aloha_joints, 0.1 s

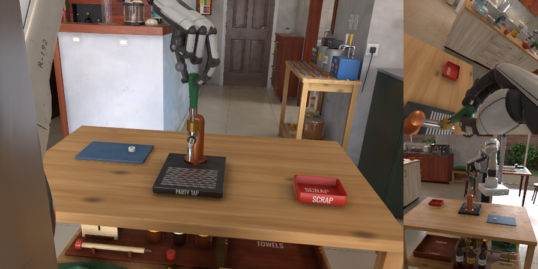R joints 24 27 67 -77 122 64, 540 -358 291, -2 1 -100, -67 -75 1, 20, tips 21 47 176, 34 88 178, 8 87 177, -14 58 85, -30 58 77. Torso joints 454. Camera -264 -118 443, 89 -30 -34, -31 -95 3
[0.415, 0.473, 1.167, -1.351, 2.125, 1.123, 0.14, 0.021, 0.047, 0.176, 0.034, 0.088, 0.178, 0.008, 0.087, 0.177, -0.014, 0.058, 0.085, -0.030, 0.058, 0.077, 0.454]

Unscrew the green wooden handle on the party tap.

[0.414, 0.318, 1.383, -1.198, 1.758, 1.090, 0.04, 0.024, 0.074, 0.166, 0.031, 0.073, 0.173, 0.008, 0.075, 0.173, -0.014, 0.059, 0.081, -0.030, 0.059, 0.074, 0.454]
